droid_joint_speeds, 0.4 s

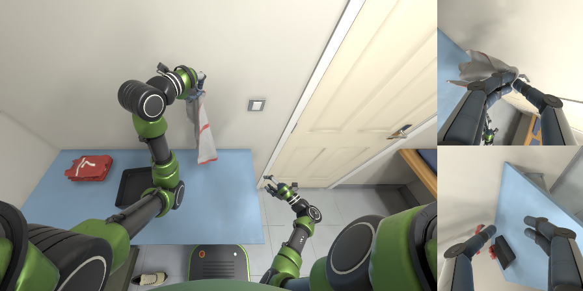R joints 42 -18 95 -82 79 -104, 447 -260 1012, 67 47 -58, -47 -33 -82, 46, tips 0 -32 145, 12 31 147, -12 31 147. L joints -10 31 141 25 -88 154, 579 72 1491, 71 -21 -67, 41 -65 64, 0, tips 0 12 144, 12 -3 146, -12 -3 145. Torso joints 824. Base. Head 0 54. Camera 106 -1 1820, 59 0 -81, 0 -100 0

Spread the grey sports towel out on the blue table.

[0.00, 0.00, 0.00, 0.00, 0.00, 0.00, 0.64, 0.000, 0.000, 0.000, 0.000, 0.000, 0.000, 0.000, 0.000, 0.000, 0.00, 0.00, 0.00, 0.00, 0.00, 0.00, 1.00, 0.000, 0.000, 0.000, 0.000, 0.000, 0.000, 0.000, 0.000, 0.000, 0.000, 0.000, 0.000, 0.000, 0.00, 0.00]
